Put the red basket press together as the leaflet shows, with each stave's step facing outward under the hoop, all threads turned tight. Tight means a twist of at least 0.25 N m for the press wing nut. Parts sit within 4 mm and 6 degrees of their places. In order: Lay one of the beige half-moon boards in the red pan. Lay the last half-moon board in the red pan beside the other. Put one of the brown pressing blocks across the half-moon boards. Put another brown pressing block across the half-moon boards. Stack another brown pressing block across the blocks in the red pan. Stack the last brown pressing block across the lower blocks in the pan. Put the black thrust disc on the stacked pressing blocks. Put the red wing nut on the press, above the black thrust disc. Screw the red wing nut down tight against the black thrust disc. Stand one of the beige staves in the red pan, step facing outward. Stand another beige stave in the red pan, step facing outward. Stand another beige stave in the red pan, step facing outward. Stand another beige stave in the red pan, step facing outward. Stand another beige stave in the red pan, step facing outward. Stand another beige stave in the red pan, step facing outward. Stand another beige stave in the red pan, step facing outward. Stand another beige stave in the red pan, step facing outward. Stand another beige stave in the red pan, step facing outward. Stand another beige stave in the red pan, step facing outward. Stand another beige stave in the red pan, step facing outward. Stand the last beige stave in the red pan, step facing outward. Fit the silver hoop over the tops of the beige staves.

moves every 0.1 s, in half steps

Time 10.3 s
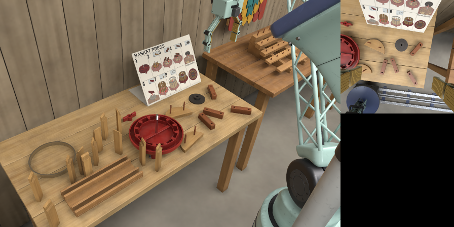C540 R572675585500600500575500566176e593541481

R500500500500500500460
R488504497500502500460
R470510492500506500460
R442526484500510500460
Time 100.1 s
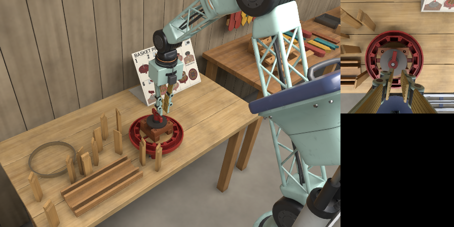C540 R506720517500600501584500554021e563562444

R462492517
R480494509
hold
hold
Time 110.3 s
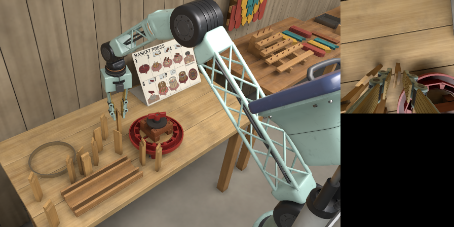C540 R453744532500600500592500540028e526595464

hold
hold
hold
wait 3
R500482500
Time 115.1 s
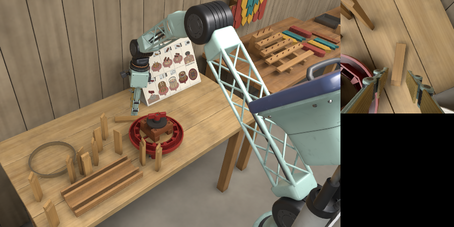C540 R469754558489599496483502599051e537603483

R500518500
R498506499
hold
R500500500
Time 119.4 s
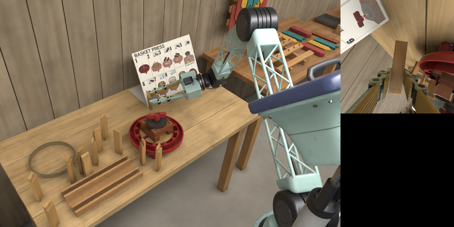C540 R494740563405527481526528408033e587618517

R519522504439512517500
R512528503463506511500
R506530501483502506500
R501522498
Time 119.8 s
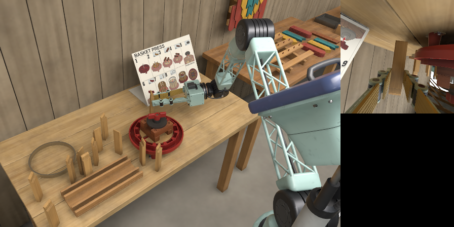C540 R497745564403513480520501402033e589631524

R501508498498502499500
R501500498
hold
R499502502
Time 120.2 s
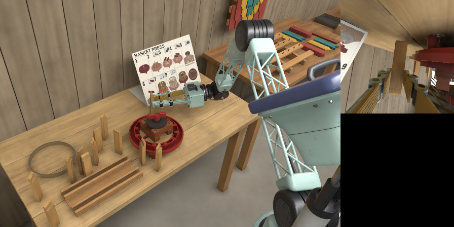C540 R497747563403513481519500402033e589631524

R499510502
R497520501499500497500
R497524498500500496500
R497520498
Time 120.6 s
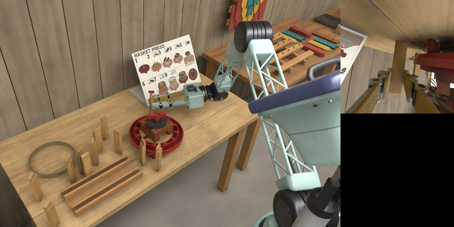C540 R497750563403514481519499402033e589633525

R498512499
R499504502501500498500
hold
R500502500
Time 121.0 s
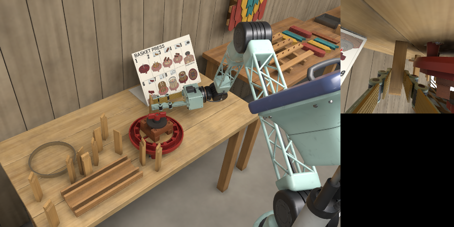C540 R497751563403515481519500402033e588634525

R500502500500500500519
hold
hold
hold
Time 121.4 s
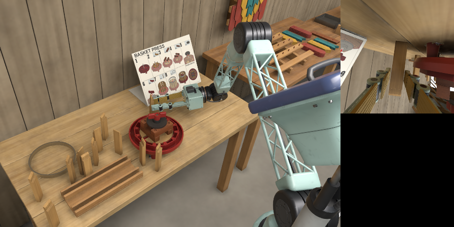C540 R497752563403515481519500402046e588634526

hold
hold
R500496500
R500480500
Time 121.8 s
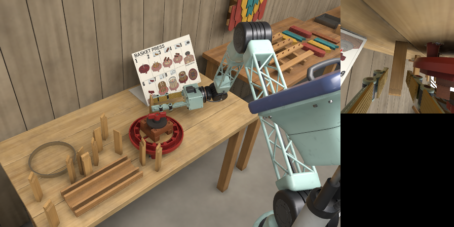C540 R497751563403515481519500402052e588634526

R500458500
R500422500
R500398500501500498500
R499394497505498496500
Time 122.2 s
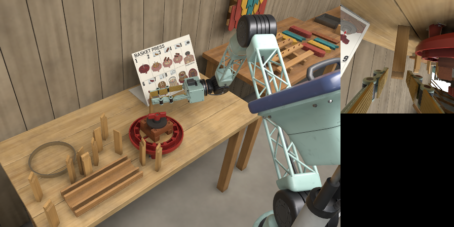C540 R497737563403516481519500402052e589622520

R498414499512496491480
R496444500530492481500
R494464499551486470500
R491480499567476458500
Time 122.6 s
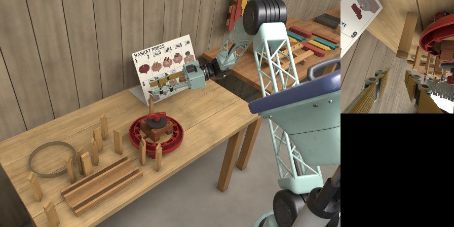C540 R496724563407532481525517405038e589604507

R491490499575468449500
R489496498576458443500
R490498497573452441500
R492500502562450444500
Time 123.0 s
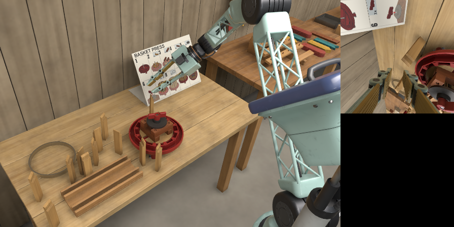C540 R494723562431570484561545435032e580587490

R493500500553448446500
R493504500545448448500
R492502498538446448500
R494504499533446448500
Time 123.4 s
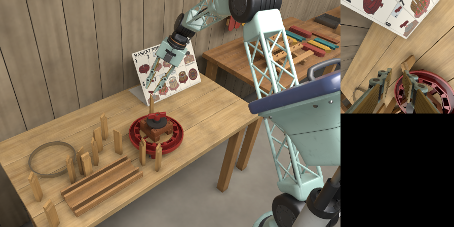C540 R493722562464593491592534478032e567582479

R493510500526446448500
R494514499520450451500
R495522501513464463500
R498522499506478478500
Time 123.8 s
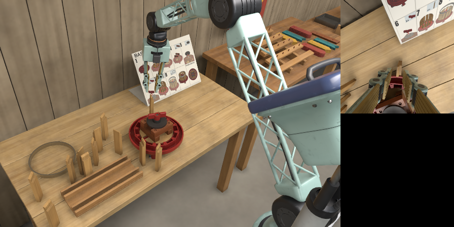C540 R491724563495600499599505515032e553586476

R501516498503490490500
R501510498
hold
hold
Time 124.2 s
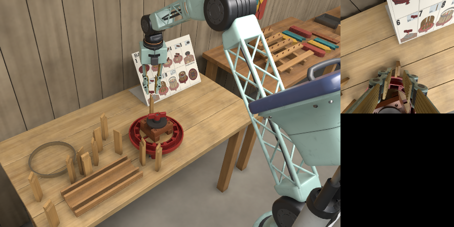C540 R491726562500600500598500519032e550587476

hold
hold
R501520498500498500500
R503542499
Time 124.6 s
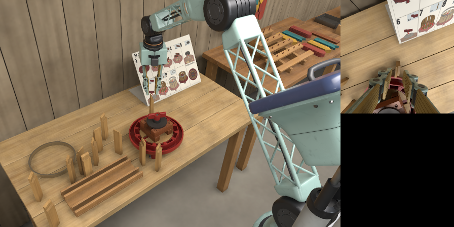C540 R492729562500600500598500520032e550588476

R503566499500498500500
R503572499
R500562500
R500544500
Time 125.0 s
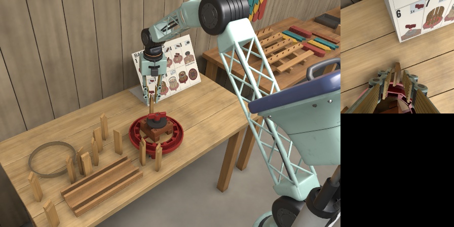C540 R492742562500600500598500520032e547593480

R501518498
hold
hold
R500500500500500500468
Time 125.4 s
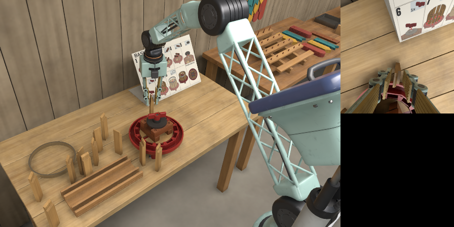C540 R492744562500600500598500520032e547594481

hold
hold
hold
hold
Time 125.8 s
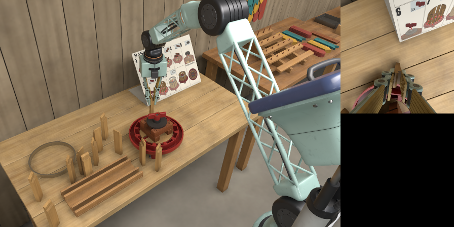C540 R492744562500600500598500520015e547594481

hold
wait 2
R498482499
R500460500
R505424496500496500500
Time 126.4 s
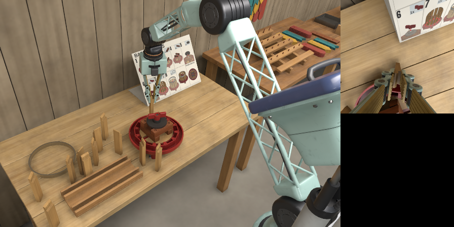C540 R492738562500600500598500521015e548592480

R512402488500494500500
R525398470500486500500
R541416455498476499500
R561442434497466498500
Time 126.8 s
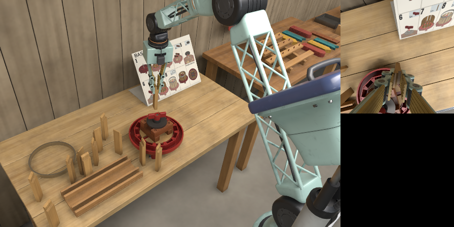C540 R498720555499600501594501533015e555580470

R574462418497458498500
R576478415499456497500
R571488424498460496500
R556504440496470495500
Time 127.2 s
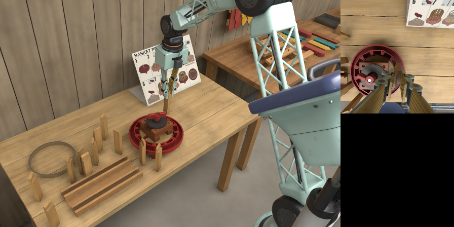C540 R513715539499600502581500559015e566567456

R539518458495478497500
R522528476495488497500
R511528490497494498500
R504520498
